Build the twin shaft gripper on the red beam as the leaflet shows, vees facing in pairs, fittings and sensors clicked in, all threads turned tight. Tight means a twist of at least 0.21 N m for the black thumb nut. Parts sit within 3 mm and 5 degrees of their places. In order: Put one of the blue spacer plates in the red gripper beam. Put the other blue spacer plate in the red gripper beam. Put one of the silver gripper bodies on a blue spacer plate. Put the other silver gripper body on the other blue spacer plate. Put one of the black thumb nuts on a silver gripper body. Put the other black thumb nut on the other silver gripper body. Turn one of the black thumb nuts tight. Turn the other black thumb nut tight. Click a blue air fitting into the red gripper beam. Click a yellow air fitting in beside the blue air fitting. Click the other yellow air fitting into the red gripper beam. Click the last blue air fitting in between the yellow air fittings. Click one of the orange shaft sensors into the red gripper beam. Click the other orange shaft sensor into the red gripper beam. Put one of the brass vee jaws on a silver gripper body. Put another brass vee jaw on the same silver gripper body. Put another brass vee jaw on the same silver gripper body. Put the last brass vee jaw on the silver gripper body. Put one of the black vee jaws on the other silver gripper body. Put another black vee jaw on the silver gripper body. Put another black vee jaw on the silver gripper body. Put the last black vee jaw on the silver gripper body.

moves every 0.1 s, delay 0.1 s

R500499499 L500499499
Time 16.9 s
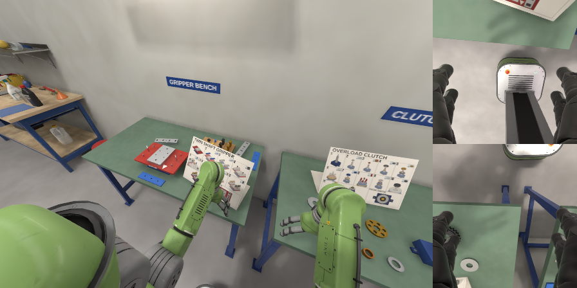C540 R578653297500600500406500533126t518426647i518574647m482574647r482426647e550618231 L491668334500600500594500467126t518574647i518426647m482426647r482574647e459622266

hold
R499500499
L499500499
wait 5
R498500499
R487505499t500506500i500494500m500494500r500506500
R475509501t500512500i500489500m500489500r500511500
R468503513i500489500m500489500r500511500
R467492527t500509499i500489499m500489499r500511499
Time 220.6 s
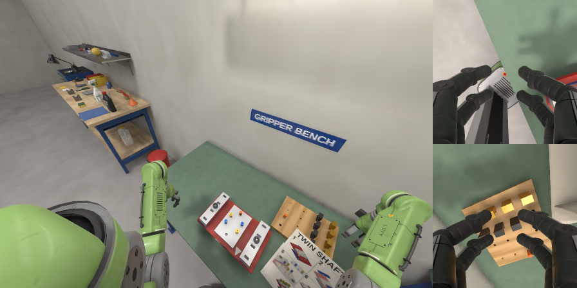C540 R639668302501600501410501456032t519476647i518524646m482524647r482476646e586622252 L437672338501600500590499544033t518524647i518475647m482475647r482525646e456627266

L504499500 B473534519
B482523513
B492511506
hold
hold
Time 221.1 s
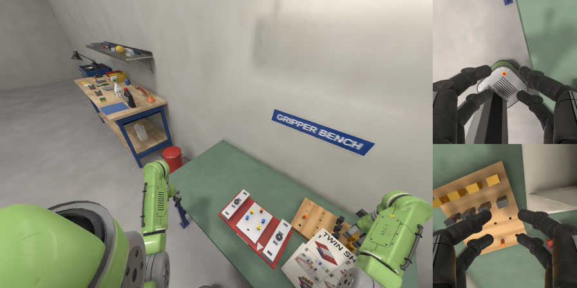C540 R641669302500600501410500456033t519476647i518524646m482524647r482476646e584621253 L439672339501600500590499543033t518524647i518475647m482475647r482525646e453627265

hold
hold
hold
hold
hold
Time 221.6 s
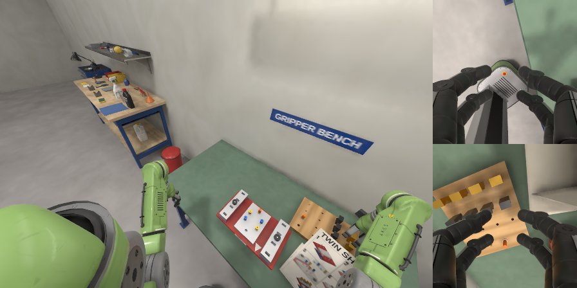C540 R639669302500600501410500456033t519476647i518524646m482524647r482476646e582621252 L437672338500600500590500543033t518524647i518475647m482475647r482525646e451627264

hold
hold
R495505510500494500500
R486508521500487500500
R481509527500477500500
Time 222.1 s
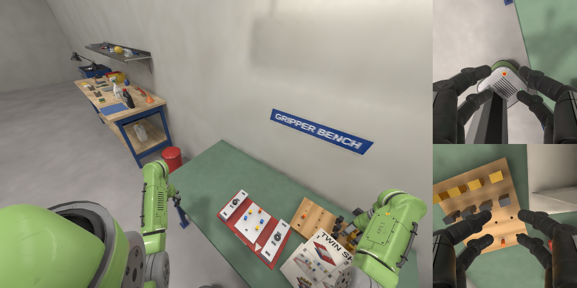C540 R636672307500600500415500448033t519476647i518524646m482524647r482476646e580622254 L437672338500600500590500543033t518524647i518475647m482475647r482525646e450627265

R480509529500469499500
R480511530500465499500
R481511530501464500500
R482513529501463500500
R483514528501464500500
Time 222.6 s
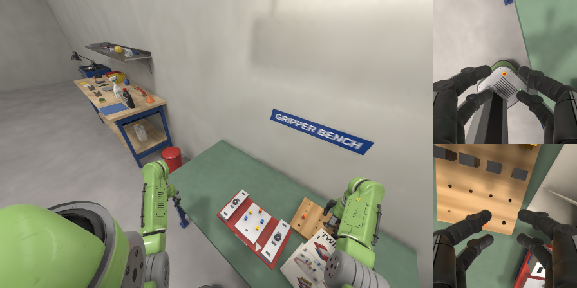C540 R626679325500600499470499405033t519476647i518524646m482524647r482476646e579620263 L437672338500600500590500543033t518524647i518475647m482475647r482525646e451627264

R483516527501464500500
R483519526501464500500
R485525524501466500500
R488530520501470500500
R491533513501480499500
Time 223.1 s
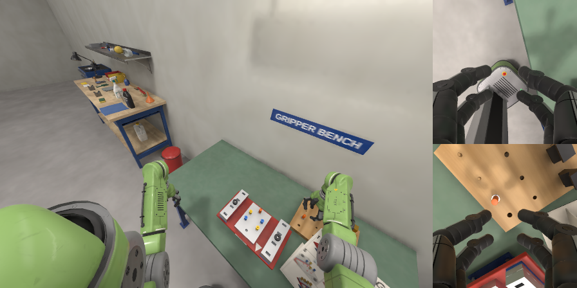C540 R619691337499600499527499404033t519476647i518524646m482524647r482476646e578618273 L437672338500600500590500543033t518524647i518475647m482475647r482525646e451627264

R495531506
R498519501501499500500
R500506498
hold
R500499498
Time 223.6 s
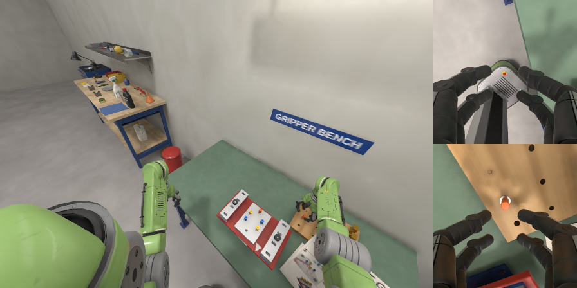C540 R617700339500600499533499406033t519476647i518524646m482524647r482476646e578619275 L437672338500600500590500543033t518524647i518475647m482475647r482525646e451627264

R500501499t500503500i500498500m500497500r500502500
R500511499t500505500i500495500m500495500r500504500
R500520498501500500500t500505500
R501523498t500505500i500495500m500495500r500504500
R501522499t500505500i500495500m500495500r500504500
